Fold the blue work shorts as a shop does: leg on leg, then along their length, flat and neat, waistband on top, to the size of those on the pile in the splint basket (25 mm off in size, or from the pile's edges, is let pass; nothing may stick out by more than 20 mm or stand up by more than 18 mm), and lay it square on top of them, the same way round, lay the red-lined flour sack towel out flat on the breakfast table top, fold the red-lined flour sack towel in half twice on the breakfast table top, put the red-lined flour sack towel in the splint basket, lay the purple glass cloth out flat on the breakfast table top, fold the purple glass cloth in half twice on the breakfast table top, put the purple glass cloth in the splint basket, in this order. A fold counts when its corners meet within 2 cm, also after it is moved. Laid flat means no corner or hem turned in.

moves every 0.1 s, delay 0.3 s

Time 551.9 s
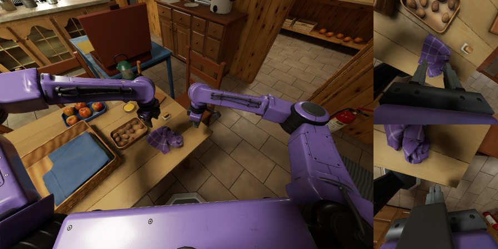C555 R510633343500600500531500595003e590575308 L456622341491599510539494592041e402536289

R501500500 B504500538
B503500528
B502500520
R502499499 L502499499500501500500 B501500510
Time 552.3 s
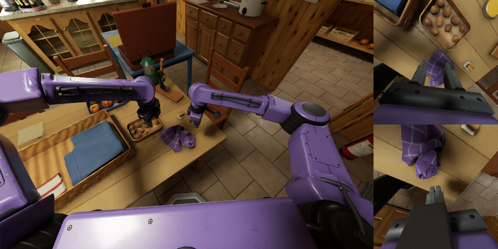C555 R510633343500600500531500595003e589575309 L456622342491599510539494592041e402536289

hold
L502500500
hold
hold
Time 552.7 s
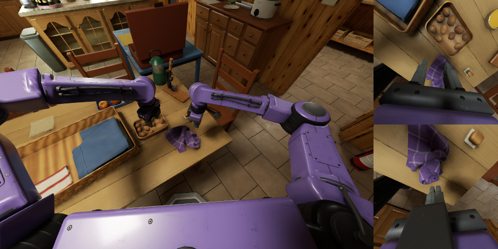C555 R511633343500600500531500595003e588575310 L457622342491599510539494592041e401536288

hold
R499500499500500500533 L499500499
R496502494500503500500 L495498496499498497500
R492504489500505500500 L490496493498496493500
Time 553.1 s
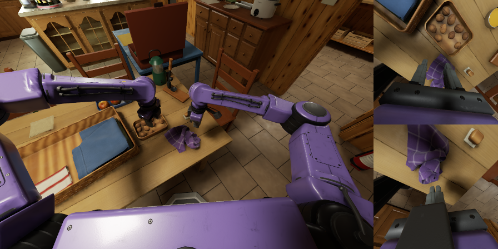C555 R511633343500600500531500595003e588575310 L457622342491599510540494592041e401536288

R487507482500509500500 L483493488496493488500
R483509478500511500500 L478491485495491485500
R481513475500513500500 L475490482495490483500
R481515475500513500500e488506504 L475490481495490483500
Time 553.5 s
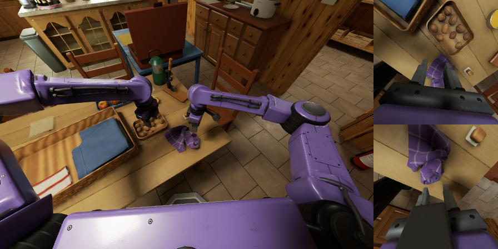C555 R509634342500600500533500594036e587574310 L455622341494599509538494592041e398536286

R481517476499513500500 L476491480495490483500
R480518477499512500500 L477490481495490484500
R480519479501511499500 L477490480495490484500
R480522479502511499500 L477490479495490483500
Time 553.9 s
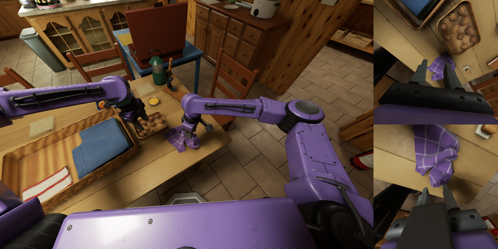C555 R504638334500600501547499589036e585574312 L448618335513599504526492596041e384540275

R480524479502510498500e480511504 L477490479495490483500
R479527479502510499500 L477490478496489483500
R479529480502510498500 L477490478496489484500
R480530482502509499500 L478490478496490484500
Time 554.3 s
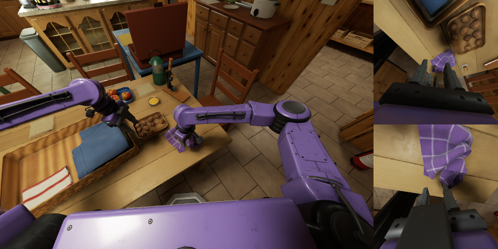C555 R496646325501600502560498580036e578577313 L438614327535594502511494599041e372549260

R484526485502508499500 L482492482496492487500
R488519489e485511500 L487495487497495491500
R494510495501503500500e491507500 L494497493498497495500
Re496504500
